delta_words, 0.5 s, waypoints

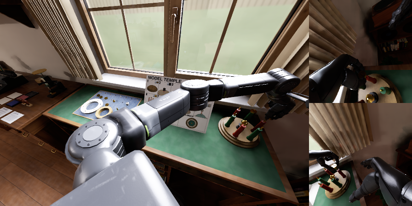R 602 383 115, -47 60 65, 83 4 56, 96, tips 15 -12 123, 21 106 124, 4 106 125, -13 107 122, -28 104 102. L 538 412 316, 0 100 -5, -99 -1 -17, 20, tips 15 -28 125, 24 -63 126, 6 -64 125, -10 -43 56, -22 -42 51. Base. Head 54 41. Camera 581, -4 68 73, 100 5 0

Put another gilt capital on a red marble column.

R right 0 L left 2 up 1 away 1 tipaway 0 close 15t501484496i498510497m501507497r500500500l501500500 B500500500
